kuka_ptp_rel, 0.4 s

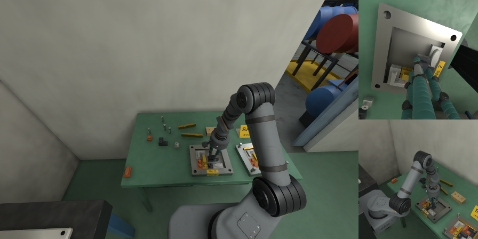R joints 55 -65 45 119 -4 18 36, 469 -67 905, 0 0 -100, -50 -86 0, 30. Torso joints 861. Base. Camera 21 166 1696, 70 -3 -72, -4 -100 0

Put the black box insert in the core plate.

PTP_REL {A1 -0.07, A2 0.00, A3 1.47, A4 -0.37, A5 0.36, A6 -1.27, A7 0.35}
GRIP(18.0)
